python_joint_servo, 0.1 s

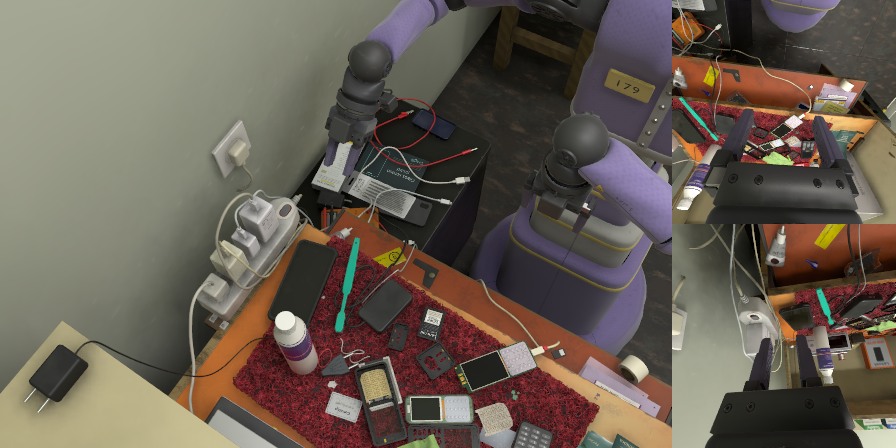R joints -23 50 31 115 56 -63 1, 326 -375 122, 60 0 -80, 1 100 0, 27. L joints 77 10 -73 113 77 -109 98, 275 -36 195, 0 0 -100, 0 100 0, 68. Torso joints 319. Camera 792 31 1082, -34 -32 -88, -55 83 -9
right.servo_j([-0.407, 0.873, 0.549, 2.001, 0.979, -1.093, 0.024])
right.gripper.move(0.027)
left.servo_j([1.345, 0.170, -1.282, 1.968, 1.342, -1.900, 1.711])
left.gripper.move(0.068)
torso.move(0.319)

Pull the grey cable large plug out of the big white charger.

right.servo_j([-0.264, 0.889, 0.514, 1.739, 1.123, -0.870, -0.219])
